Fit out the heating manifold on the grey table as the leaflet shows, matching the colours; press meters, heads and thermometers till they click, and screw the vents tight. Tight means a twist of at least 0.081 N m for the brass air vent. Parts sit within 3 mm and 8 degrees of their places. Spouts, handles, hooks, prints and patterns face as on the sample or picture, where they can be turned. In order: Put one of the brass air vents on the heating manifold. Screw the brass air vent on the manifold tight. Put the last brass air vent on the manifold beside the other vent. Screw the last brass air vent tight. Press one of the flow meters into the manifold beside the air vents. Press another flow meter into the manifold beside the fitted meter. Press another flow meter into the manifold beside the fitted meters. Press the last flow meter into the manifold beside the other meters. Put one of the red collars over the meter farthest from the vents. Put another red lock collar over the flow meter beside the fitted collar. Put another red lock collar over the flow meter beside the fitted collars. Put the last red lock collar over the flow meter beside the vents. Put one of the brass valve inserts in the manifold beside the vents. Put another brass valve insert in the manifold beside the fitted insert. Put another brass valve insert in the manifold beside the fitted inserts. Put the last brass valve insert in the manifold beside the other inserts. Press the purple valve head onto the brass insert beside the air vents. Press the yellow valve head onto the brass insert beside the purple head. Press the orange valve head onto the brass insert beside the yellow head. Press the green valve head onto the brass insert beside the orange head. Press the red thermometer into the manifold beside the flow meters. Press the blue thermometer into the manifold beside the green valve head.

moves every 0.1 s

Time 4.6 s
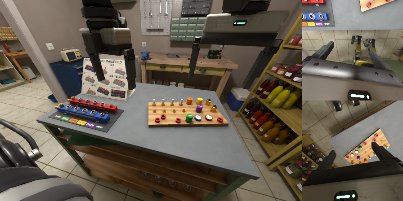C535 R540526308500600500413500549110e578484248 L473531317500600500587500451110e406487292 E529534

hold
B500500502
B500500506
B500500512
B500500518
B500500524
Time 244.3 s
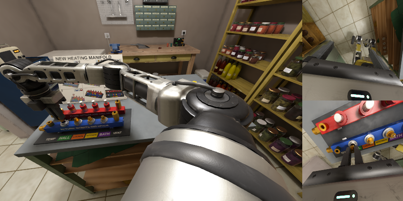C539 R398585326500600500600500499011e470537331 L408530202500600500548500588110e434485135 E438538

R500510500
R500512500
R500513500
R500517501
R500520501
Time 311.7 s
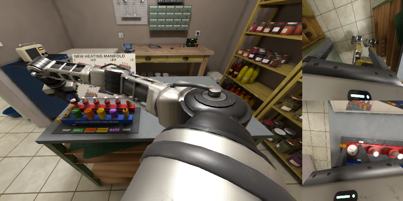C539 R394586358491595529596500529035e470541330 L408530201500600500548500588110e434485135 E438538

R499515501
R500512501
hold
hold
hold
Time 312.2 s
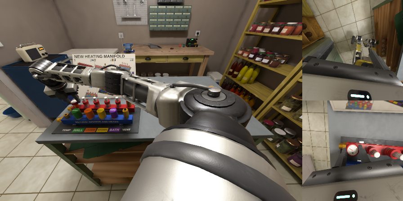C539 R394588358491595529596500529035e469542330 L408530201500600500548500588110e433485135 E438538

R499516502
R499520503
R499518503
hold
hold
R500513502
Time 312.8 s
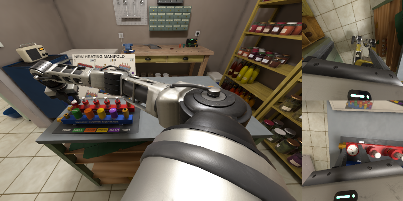C539 R394589359491595529596500529035e469543330 L408530202500600500548500588110e433486135 E438538

R500509501
R500504500
R500500500
R500499500
hold
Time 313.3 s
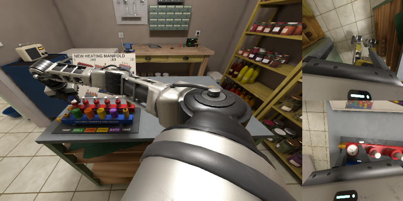C539 R394589358491596528596500529035e470542330 L408530201500600500548500588110e434485135 E438538

hold
hold
R500500500500500500513
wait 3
R500499500
R500492500
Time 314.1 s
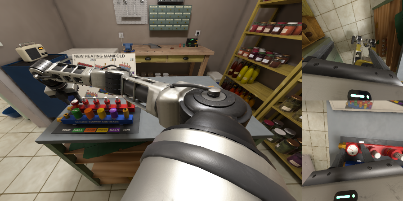C539 R394588358491596528596500529048e470542330 L408530201500600500548500588110e434485135 E438538

R500482500500500500503
R503469500500501500500
R509462501500503500500
R522467502500506500500
R535478504499510500500
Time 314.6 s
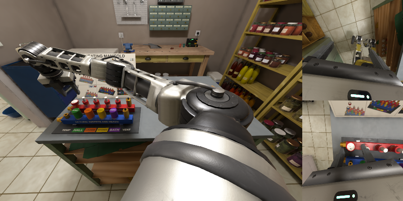C539 R399573358493595529597500525051e473536334 L408530201500600500548500588110e434485135 E438538

R546491505499514500500
R552501505499516499500
R556506505498516499500e545507525
R557507505498516500500e550496524
R558508505499517500500e551491520
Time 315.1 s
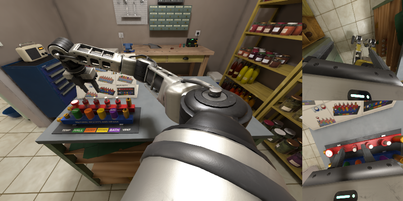C539 R427572361500596528600501497051e496538347 L408530201500600500548500588110e434485135 E438538

R558508504498517499500e551494515
R558508504498517499500
R558508504498517500500
R557507504498517500500
R557507505498517500500
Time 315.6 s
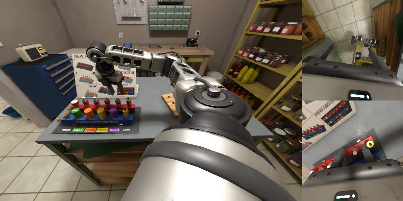C539 R458576363508597525594501466051e524537352 L408530201500600500548500588110e434485135 E438538

R557507504498517500500
R557507504499517500500
R556506504499517500500
R556506504499517500500
R556506504499517500500
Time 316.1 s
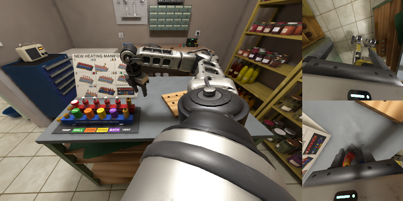C539 R489579365514597519578501438051e552533346 L408530201500600500548500588110e434485135 E438538

R556507505499517500500
R556507505498516500500
R555506504499516501500
R555506504499517501500e535488468
R555506504499517500500e531491468
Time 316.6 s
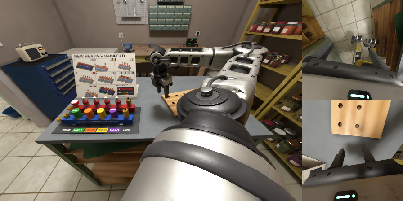C539 R516582366518598513558501418051e575525330 L408530201500600500548500588110e434485135 E438538

R556506504499516500500e528493467
R556506504500516501500
R555506505500517501500
R555506505500517500500
R555506504500516500500
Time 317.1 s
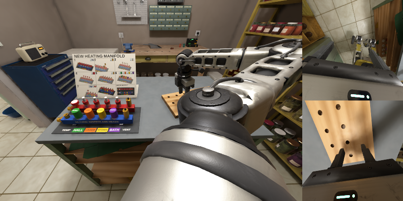C539 R547586368519598506529500404051e587520313 L408530201500600500548500588110e434485135 E438538

R555506504500516501500e511500478
R555506504500516501500e509504482
R555506504500516501500e506503487
R552506504500516501500e504502491
R549506504500515500500e503504494
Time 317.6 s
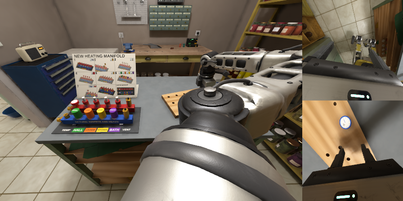C539 R580590370517598499496500400051e591521303 L408530201500600500548500588110e434485135 E438538

R543507504500513500500e502506497
R536508503500511500500
R524508502500507500500
R512508501500504500500
R504505500
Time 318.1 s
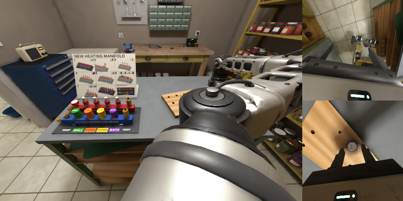C539 R596594371516599496478499402051e592524304 L408530201500600500548500588110e434485135 E438538

hold
R500500500
hold
hold
R501506501
R501511501
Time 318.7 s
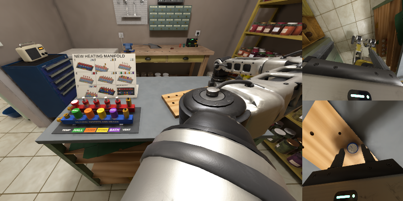C539 R597596372516599496478500402051e592524304 L408530201500600500548500588110e434485135 E438538

R501513500
R500510500
R500506500501500500500
hold
hold
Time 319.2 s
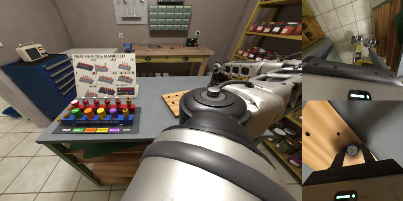C539 R597600372516599497478500402051e592526304 L408530201500600500548500588110e434485135 E438538

hold
R500500500500500500478
hold
hold
hold
R500495500
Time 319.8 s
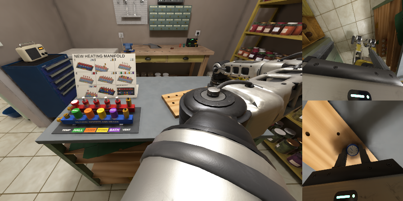C539 R597600372516599497478500402035e592526304 L408530201500600500548500588110e434485135 E438538

R500487500500500500492
R498476500500499500500e501494495
R494465499500498500500
R484465497499495500500
R471473494499490500500
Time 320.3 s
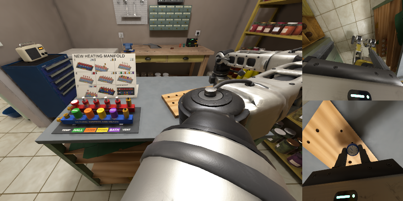C539 R594586371517599497482500402035e592520302 L408530201500600500548500588110e434485135 E438538

R460484493500486500500
R454492492500483500500e500497498
R451496492500482500500e499500503
R450497492500483501500e498500506
R450498491499483501500e497500509
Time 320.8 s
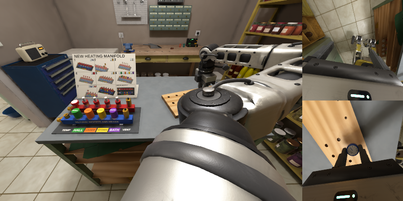C539 R569581367517599503512500401035e591518302 L408530201500600500548500588110e434485135 E438538

R450498491499482500500e495500513
R449497491500482500500e493501517
R449497491500482500500e492503520
R450497491500483501500
R450498491500483501500
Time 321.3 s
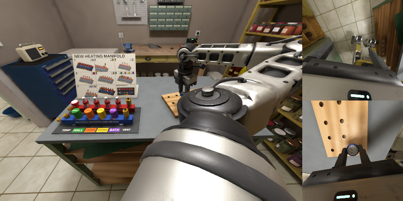C539 R544579363516598507542500409035e587519312 L408530201500600500548500588110e434485135 E438538

R450498491500482500500
R450497491500482500500
R449497491499483500500
R449497491499482501500e471515535
R450497492500482501500
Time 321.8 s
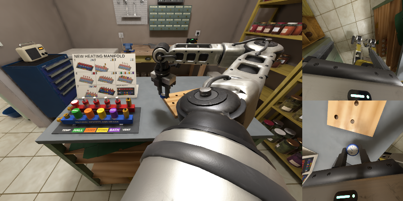C539 R513578358512599512572499431035e575523329 L408530201500600500548500588110e434485135 E438538

R450497492500483500500
R450498491500483500500
R449498491500482500500
R449497490500482500500
R449497490500482501500
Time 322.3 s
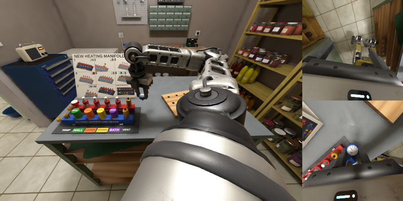C539 R486576353508599515591499458035e553532346 L408530201500600500548500588110e434485135 E438538

R450497491500482501500
R450497491500483500500
R449497491500483500500
R449497490501482501500e451506504
R449498490501482501500e454499501
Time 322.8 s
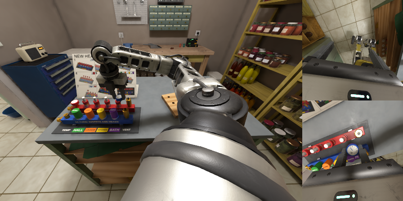C539 R461575349503599516599499487035e525539352 L408530201500600500548500588110e434485135 E438538

R449497491500482501500e454495498
R450497490500482500500e455496495
R450497490500482500500e458489493
R449497490500483501500
R449497491500483501500
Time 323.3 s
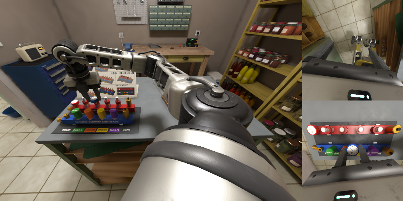C539 R433573344497599516598499521035e500535349 L408530201500600500548500588110e434485135 E438538

R450497491500482501500
R450497490500482501500
R451500491501483501500
R453504491501484501500
R460512493500486501500
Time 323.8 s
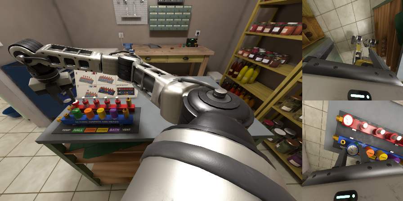C539 R403573338491599514584499554035e478533338 L408530201500600500548500588110e434485135 E438538

R471522495500490501500
R483525497500494500500
R493520499
R498512500
hold
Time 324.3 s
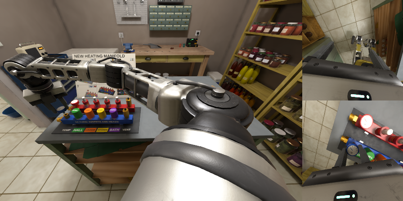C539 R394582336490599514578499563035e471537332 L408530201500600500548500588110e434485135 E438538

hold
hold
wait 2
R501501501
R501503501
R500507501
